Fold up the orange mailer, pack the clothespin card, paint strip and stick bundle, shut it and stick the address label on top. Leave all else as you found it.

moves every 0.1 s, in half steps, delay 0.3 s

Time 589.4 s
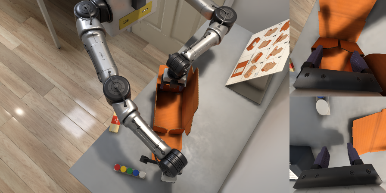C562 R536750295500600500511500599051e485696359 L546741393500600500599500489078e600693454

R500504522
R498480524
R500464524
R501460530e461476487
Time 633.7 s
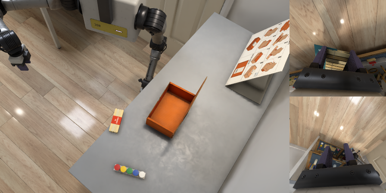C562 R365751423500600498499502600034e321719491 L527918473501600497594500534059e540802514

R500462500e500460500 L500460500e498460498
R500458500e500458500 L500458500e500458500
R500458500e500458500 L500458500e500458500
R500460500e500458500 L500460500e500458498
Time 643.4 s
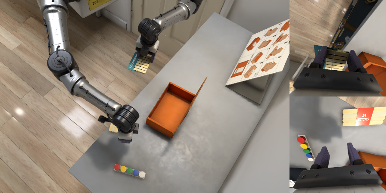C562 R495742333500600500508500600052e432695385 L515731427499600497594500465059e568696490

B505501497
B516503491
B531506483
B544510476
B553513471
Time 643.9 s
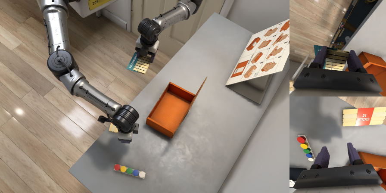C562 R494742332500600500508500600052e432695385 L515731427499600497594500465059e569696489

B558514469
B558516469
B554517470
B545515474
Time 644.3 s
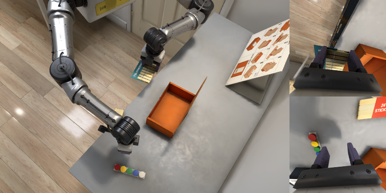C562 R496742319500600500514500599052e437695375 L522731411499600497591500459059e580696470

B534512480
B520507488
B507502496
hold
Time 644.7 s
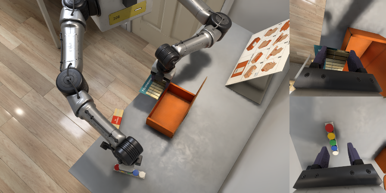C562 R499742301500600500523500597052e444695363 L533730391498600497587500451059e595696445

hold
hold
hold
hold
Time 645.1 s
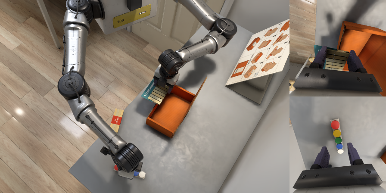C562 R498742298500600500525500597052e446695361 L534731387498600497586500449059e598696439

hold
L525502484
L553502464
L566502454
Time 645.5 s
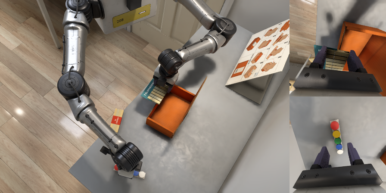C562 R498742298500600500525500597052e445695361 L534731387498600497586500449059e598696440

L564506457
L553524464
L540544473
L521562486
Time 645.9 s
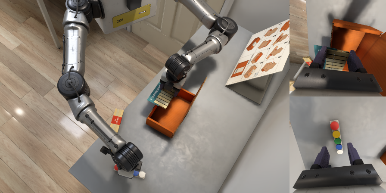C562 R498742298500600500525500597052e446695361 L543731381498600497586500449059e600696441

L506574495
L498578500
L498574502e496532504
L500552500
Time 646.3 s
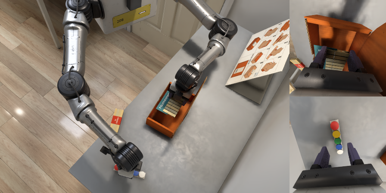C562 R498742298500600500525500597052e446695361 L552740375498600497586500449059e601700442

L500526500500500500513
L500510500
hold
hold
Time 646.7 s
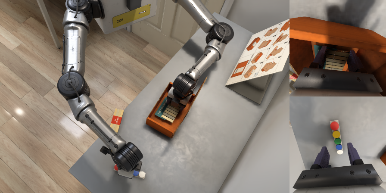C562 R498742298500600500525500597052e446695361 L552754375498600497586500449059e600707443

hold
hold
hold
hold
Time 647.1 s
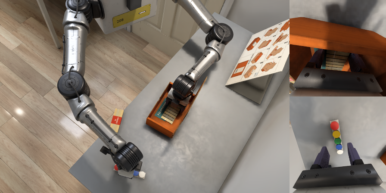C562 R498742298500600500525500597052e446695361 L552756375498600497586500449072e600708443

hold
hold
L500500502
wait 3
L500456500
L500412500500500500462
L504394504
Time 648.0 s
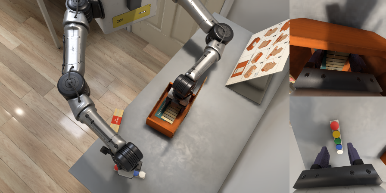C562 R498742298500600500525500597052e446695361 L552756375498600497586500449072e600708443

L505400516
L511414541502500498500
L516430566e539462533
L523446584504500500500e550470548
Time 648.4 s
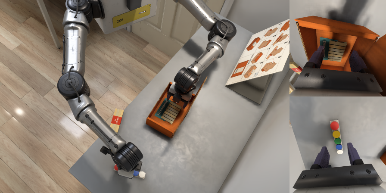C562 R498742298500600500525500597052e446695361 L552741376498600497586500449072e601701443

L524454590
Re500504500 L524460594504500498500e551466561
Re500502500 L524460594e549450564
L526460595e546462568
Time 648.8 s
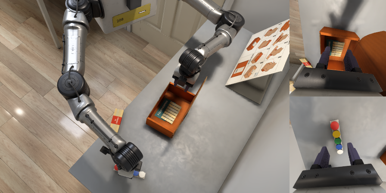C562 R498742298500600500525500597052e446694361 L555725388499600498586500449037e609692449

L525464588504500500500e541476566
L513478557
hold
hold
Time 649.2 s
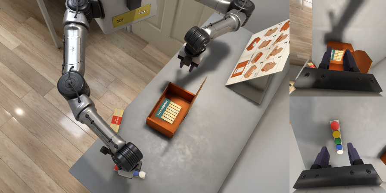C562 R498742298500600500525500597052e446695361 L561716408500600499586499449034e620685463

L500500498
R500504500
R502524500
R502546496
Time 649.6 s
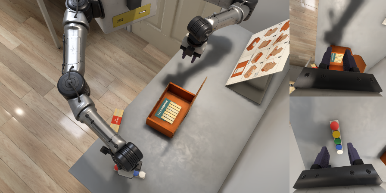C562 R498742298500600500525500597052e446695361 L563713415500600500586500449034e623683468

R502558498
R502556500
R500542500
R500526498500500500460
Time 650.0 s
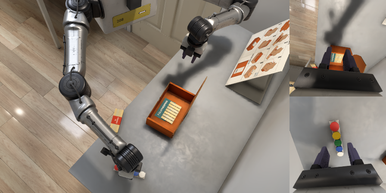C562 R498747298500600500525500597052e447697361 L563713415500600500586500449034e623683468

R500514498500500500460
R500508500500500500460
R502504500500500500460
R500502500500500500460
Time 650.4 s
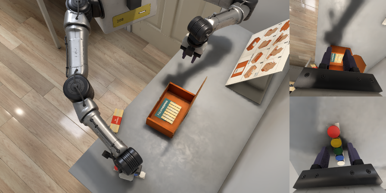C562 R498756297500600500525500597052e449702362 L563713415500600500586500449034e623683468

R500500500500500500467
hold
hold
hold
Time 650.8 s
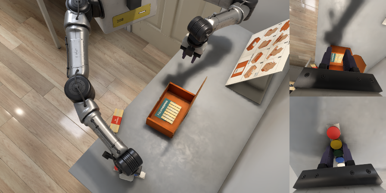C562 R499757297500600500525500597025e449702362 L563713415500600500586500449034e623683468

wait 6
R502500502
hold
hold
hold
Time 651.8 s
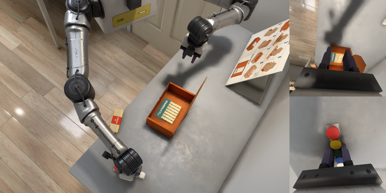C562 R498757297500600500525500597023e449702362 L563713415500600500586500449034e623683468

R500456500
R502412502500498500500
R507394513500480500500
R518408530500462500500e479454492
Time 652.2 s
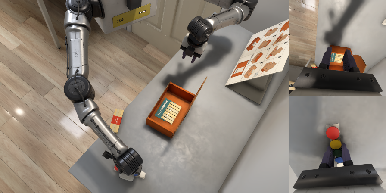C562 R499757298500600500525500597023e449702362 L563713415500600500586500449034e623683468

R535438557500450500500e478468494
R549470579502448500500e482488498
R557490589502448500500e488500501
R557496589502448500500
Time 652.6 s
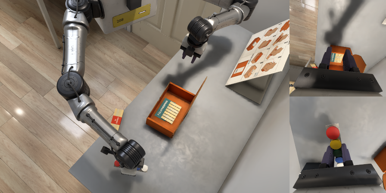C562 R501738301500600499511501599023e445693361 L563713415500600500586500449034e623683468

R557500589502446500500
R558502591502446500500 L500502500
R560502592500446500500
R561502590500448500500e530502503
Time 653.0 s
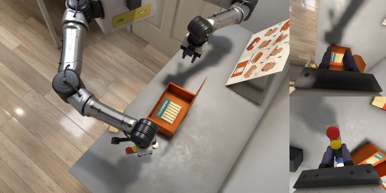C562 R512734318500600500473500596024e442692360 L563713415500600500586500449034e623683468

R561504588502448500500e538498503
R561504586502448500500
R563506586500454500500
R565506586500466498500
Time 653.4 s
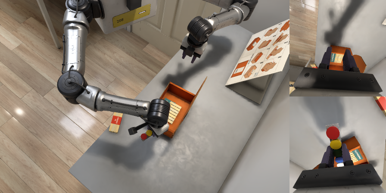C562 R525734338500600499437500578024e447693361 L563713415500600500586500449034e623683468

R565506586502480498500
R560506577
R538504547
R515500517
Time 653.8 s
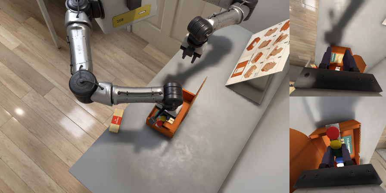C562 R538735356500600500415500553024e457694362 L563713415500600500586500449034e623683468

hold
hold
hold
R500500500
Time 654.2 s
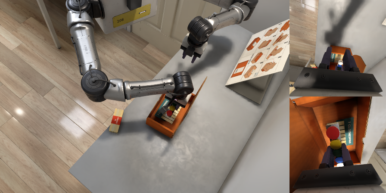C562 R547736367500600500414500550023e466695364 L563713415500600500586500449034e623683468

R500516498
R500546496e500518502
R500570498e502530504
R500576500e502534504
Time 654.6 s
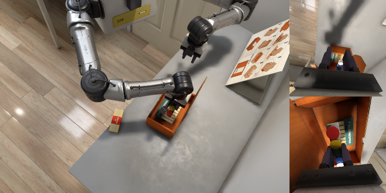C562 R547736367500600501414500551023e465695364 L563713415500600500586500449034e623683468

R500562500
R500536498
R500516498498502500512
hold
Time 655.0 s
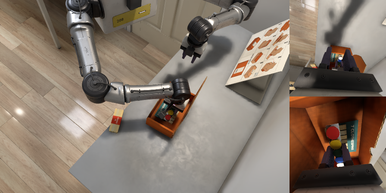C562 R547748366500600501414500551024e465701365 L563713415500600500586500449034e623683468

R500502502500500500500
R500500500
hold
hold
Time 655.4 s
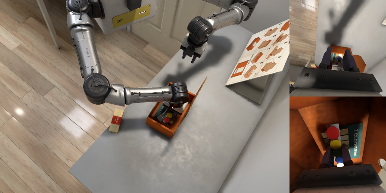C562 R547754366500600500414500551024e465704365 L563713415500600500586500449034e623683468

hold
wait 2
R500458500
R498416500
R490400497500498500500
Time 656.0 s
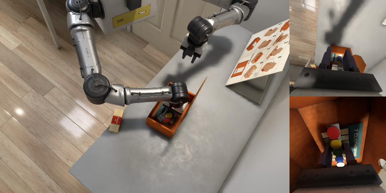C562 R547754366500600500414500551036e465704365 L563713415500600500586500449034e623683468

R474412496500494500531
R445442491500490500500
R417474487500488502500
R401498483502486502500e407492484
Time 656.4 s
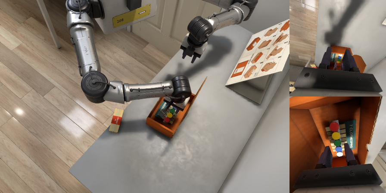C562 R546740366500600500414500551036e464697364 L563713415500600500586500449034e623683468

R401506483502486500500
R401510483500486500500
R401514481500486500500
R403518482500486502500
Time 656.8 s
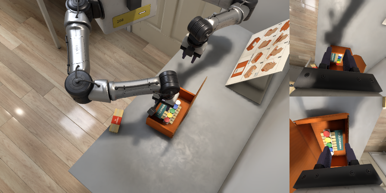C562 R531732363500600500410500543045e449693361 L563713415500600500586500449034e623683468

R403522482500486502500
R405524480502486500500
R405526480502486500500
R405526480500486500500e407500528
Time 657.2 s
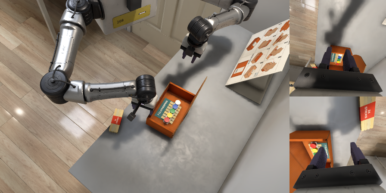C562 R510735360500600500406500533067e428695361 L563713415500600500586500449034e623684468

R411524482500488500500e419496529
R445516489
R480506496500498502500
hold
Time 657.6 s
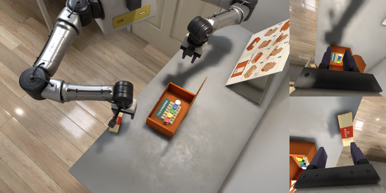C562 R489740356500600500403500523067e408696366 L563713415500600500586500449034e623683468

hold
R500500500500500500500
hold
R500512498
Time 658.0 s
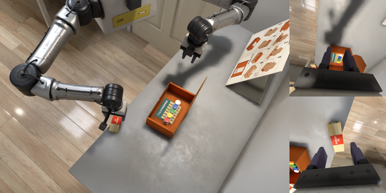C562 R482742355500600500402500520067e401696369 L563713415500600500586500449034e623683468

R500534496
R500552498
R500556500
R500548500
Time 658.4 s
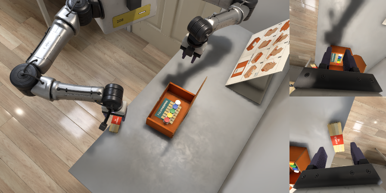C562 R482743354500600500402500520067e401696369 L563713415500600500586500449034e623683468

R500534498500502500500
R500522498500502500460
R500512500500500500460
R500506502500500500460
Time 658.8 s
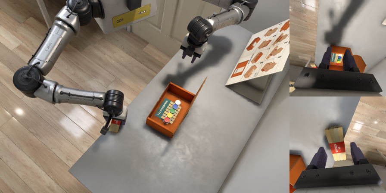C562 R482754354500600500402500520067e402700369 L563713415500600500586500449034e623683468

hold
R500500500
R500500500500500500460
R500500500500500500460
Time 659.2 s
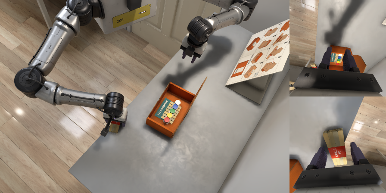C562 R482757354500600500402500521067e402702369 L563713415500600500586500449034e623683468

R500500500500500500460
hold
hold
hold
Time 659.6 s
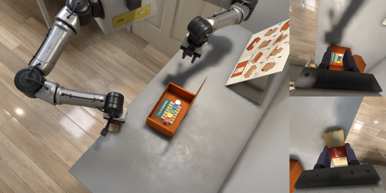C562 R482757354500600500402500521041e402702369 L563713415500600500586500449034e623683468

R500452500
R504406500500502500500
R520392504500508500500e513458489
R543408510500514500500e538464481
R577440519500518500500e573476472
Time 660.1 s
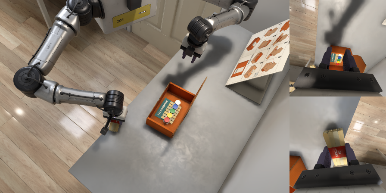C562 R482751354500600500402500521040e402701369 L563713415500600500586500449034e623683468

R600472527500518500500
R608492529500516500500
R610498526500516500500
R611504522500518500500
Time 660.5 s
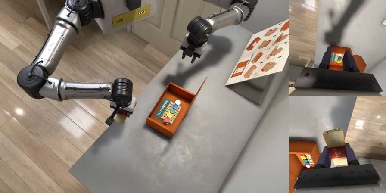C562 R494734357500600500405500531040e410693365 L563713415500600500586500449034e623683468

R613504522500518498500
R613506520500516498500
R611506518500514498500e610498509
R611506516498510500500e609492515
